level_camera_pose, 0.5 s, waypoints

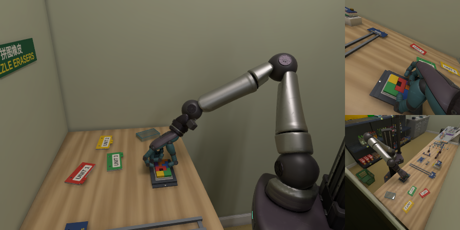R -24 487 626, 2 95 -31, -98 -4 -18, 31, tips 16 15 108, 16 78 108, 6 43 73, -10 41 64, -22 40 57. Base. Camera 512, 2 41 91, 100 -4 0
R494622406502595469402496482031t500500500i500500500m500500500r500500500l500500500 B500500500

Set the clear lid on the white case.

R494611406501595469402495482030t500502499i500499500r500499503l501500502
